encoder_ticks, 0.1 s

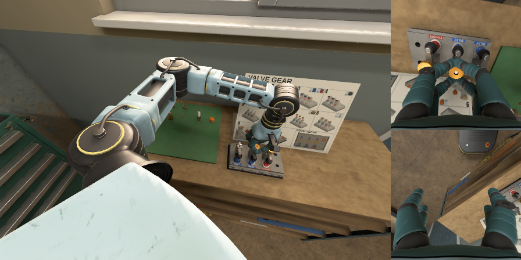R joints -5 135 22 118 -44 80 125, 376 -263 304, 0 0 -100, 0 100 0, 112, tips 19 -66 131, 19 66 131, -19 66 131, -19 -66 131. L joints 86 42 -90 103 -94 88 -162, 468 145 109, 1 0 -100, -73 69 0, 0, tips 20 2 130, 19 -5 131, -19 -5 131, -19 7 130. Torso joints 690. Base. Head 51 50. Camera 103 59 565, 40 50 -77, 78 -63 0
1991,3585,2302,3391,1548,2962,3473,112,19,-66,131,19,66,131,-19,66,131,-19,-66,131,3031,2526,1020,3222,982,3045,205,0,20,2,130,19,-5,131,-19,-5,131,-19,7,130,690,0,0,2048,2627,2618

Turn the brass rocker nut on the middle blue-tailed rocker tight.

1991,3585,2302,3392,1548,2961,3474,112,19,-66,131,19,66,131,-19,66,131,-19,-66,131,3031,2527,1021,3222,983,3047,152,0,19,-3,128,19,7,125,-19,6,125,-19,-4,126,690,0,0,2048,2627,2618
